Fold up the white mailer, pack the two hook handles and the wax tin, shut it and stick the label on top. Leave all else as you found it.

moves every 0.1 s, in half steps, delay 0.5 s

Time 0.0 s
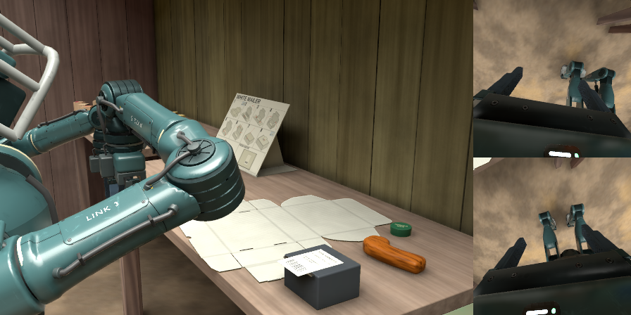C515 R451584463500600500536500407110e490545400 L423604540499600500535501406110e355575556

hold
R500496500 L500496500
R500488500e500488500 L500488500e500488500
R500476500e500474500 L500476500e500474500
R500464500e500464500 L500464500e500462500
R500456500e500458500 L500456500e500458500
R500446500e498452501 L500446500e503454501
R500446500e498452501 L500448500e503454501
R500454500e500456500 L500454500e500456500
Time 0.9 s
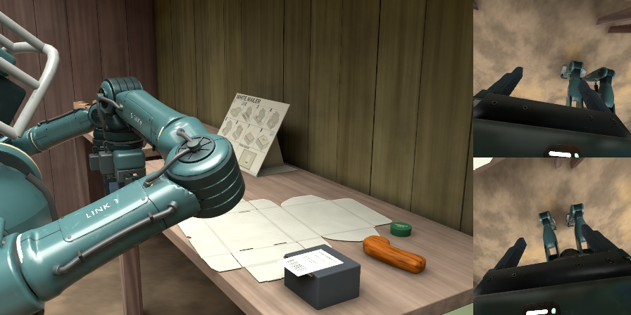C515 R451582463500600500536500407110e490544400 L423602540499600500535501406110e355574556

R500458500e500456500 L500458500e500456500
R500460500e500458500 L500460500e500458500
R500458500e500458500 L500458500e500458500
R500458500e500458500 L500458500e500458500
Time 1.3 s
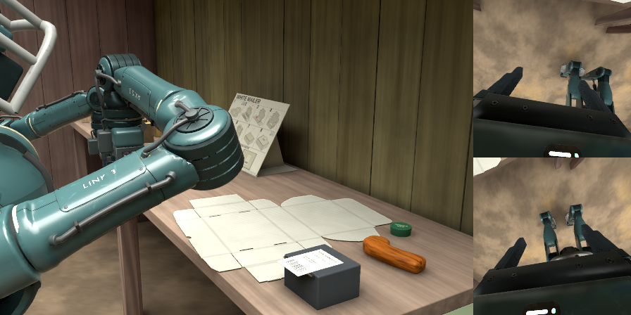C515 R451571463500600501536501407110e490535400 L423592540500600500535501406110e355565556

R500458500e500458500 L500458500e500458500
R500460500e500458500 L500460500e500458500
R500460500e500458500 L500460500e500458500
R500460500e500458500 L500460500e500458500
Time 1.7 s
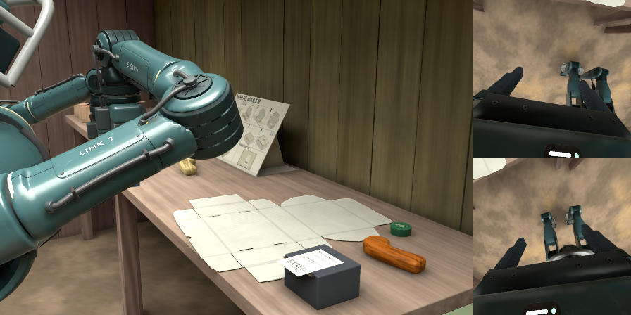C515 R451562463500600500536500407110e490526400 L423582540499600500535501406110e355556556

R500458500e500458500 L500458500e500458500
R500458500e500458500 L500456500e500458500
R500460500e500460500 L500460500e500458500
R500468500e502464499 L500468500e497462499
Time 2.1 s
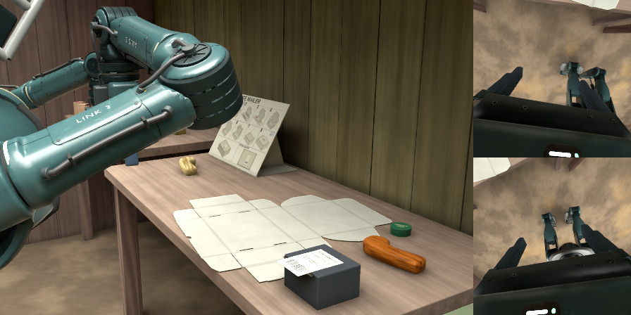C515 R451554463500600500536500407110e490517400 L423574540499600500535501406110e355547556

R500478500e504472498 L500480500e497470499
L500490500
hold
hold
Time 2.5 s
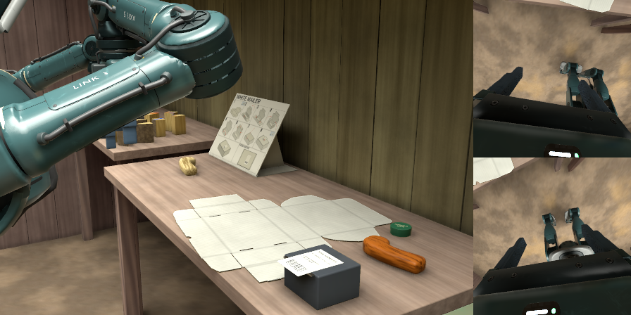C515 R451545463500600500536500407110e490508400 L423565540499600500535501406110e355538556

hold
hold
hold
B501502500
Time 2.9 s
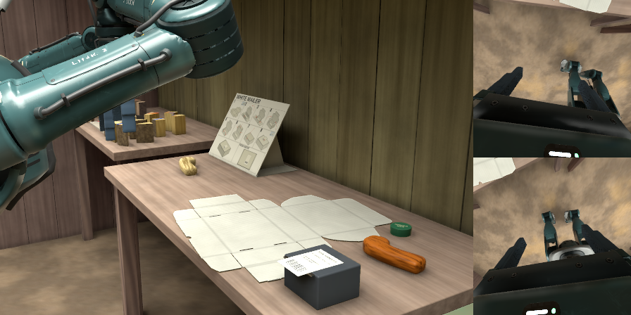C515 R451540463500600500536500407110e490502400 L423561540499600500535501406110e355531556

B502504501
B504508502
B506511502
B508515502
B510518503
B511521504
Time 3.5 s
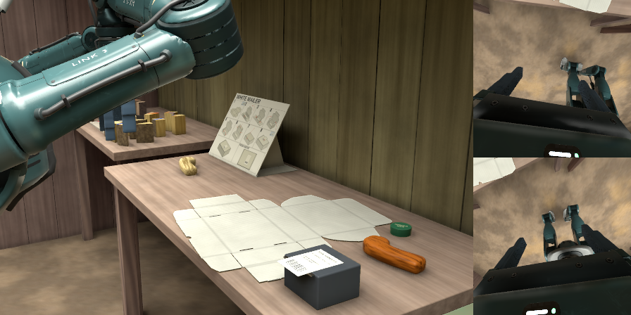C515 R451540463500600500536500407110e490502400 L423561540499600500535501406110e355532556

B512523505
B514526505
B515528505
B516530505
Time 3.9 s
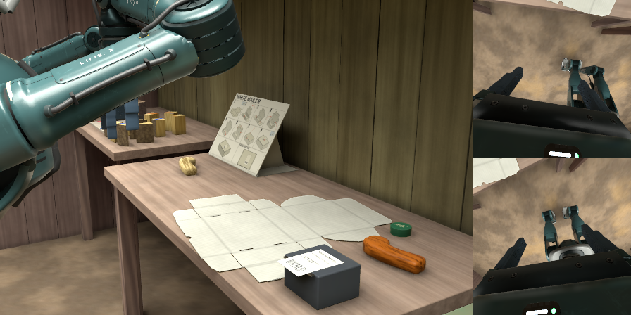C515 R452540469500600501537500407110e491502406 L423561545499600500536501407110e355532561

B517532506
B519535507
B520537507
B520538507
